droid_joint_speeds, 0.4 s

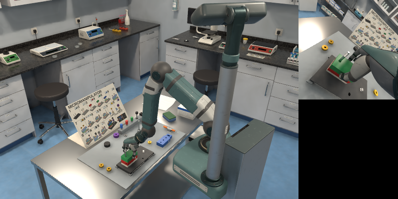R joints -16 49 125 -33 8, 509 149 82, 0 9 -100, 99 17 2, 29, tips 15 17 125, 15 76 125, 6 45 62. Torso joints 840. Base. Camera -471 875 1125, 65 -58 -49, -67 -74 0

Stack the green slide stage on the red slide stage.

[0.00, 0.00, 0.00, 0.00, 0.00, 0.62, 0.000, -0.043, 0.004, -0.002, 0.041, 0.005, 0.000, 0.000, 0.000, 0.000, 0.000, 0.000, 0.000]
